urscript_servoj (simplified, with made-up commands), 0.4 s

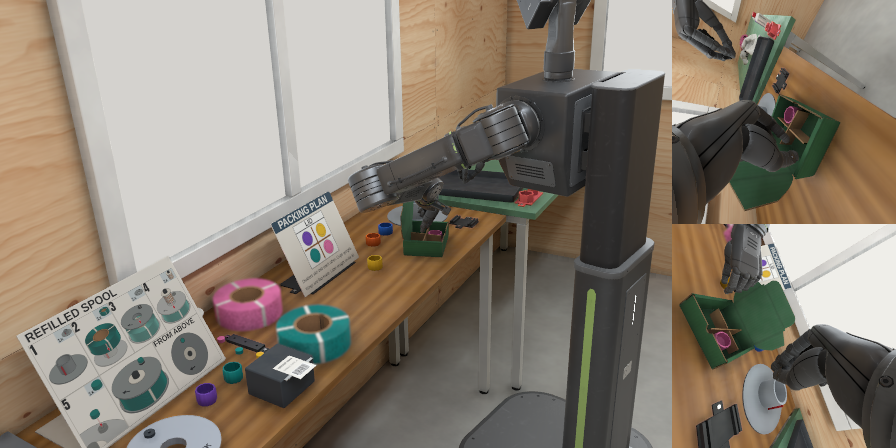R joints 7 73 -34 127 36 -26 7, 448 -232 179, 42 1 -91, 60 75 28, 0, tips 12 34 104, 20 41 105, 5 41 105, -9 34 51, -18 34 46. L joints 63 31 -100 109 30 -43 13, 441 -17 97, 35 8 -93, -19 98 1, 7, tips 13 -26 105, 13 -53 105, 5 -37 62, -8 -34 55, -18 -33 50. Torso joints 727. Base. Camera -648 1423 871, 66 -65 -38, -72 -69 -7
right: servoj([0.1190, 1.2781, -0.5952, 2.2178, 0.6229, -0.4581, 0.1255])
right: rq_move(255)
right: set_thumb([0.012, 0.034, 0.104])
right: set_index([0.020, 0.041, 0.105])
right: set_middle([0.005, 0.041, 0.105])
right: set_ring([-0.009, 0.034, 0.051])
right: set_little([-0.018, 0.034, 0.046])
left: servoj([1.0957, 0.5381, -1.7393, 1.8991, 0.5257, -0.7555, 0.2311])
left: rq_move(233)
left: set_thumb([0.013, -0.026, 0.105])
left: set_index([0.013, -0.053, 0.105])
left: set_middle([0.005, -0.037, 0.062])
left: set_ring([-0.008, -0.034, 0.055])
left: set_little([-0.018, -0.033, 0.050])
set_torso([0.727])
set_base([0.000, 0.000, 0.0000])

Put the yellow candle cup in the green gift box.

right: servoj([0.1217, 1.2771, -0.5973, 2.2154, 0.6260, -0.4587, 0.1226])
right: set_thumb([0.013, 0.038, 0.102])
right: set_index([0.019, 0.039, 0.104])
right: set_middle([0.005, 0.039, 0.104])
right: set_little([-0.018, 0.034, 0.047])
left: servoj([1.0665, 0.7992, -1.7364, 1.9361, 0.4562, -0.6132, 0.1869])
left: rq_move(234)
left: set_thumb([0.013, -0.025, 0.105])
set_base([0.000, 0.000, 0.0001])
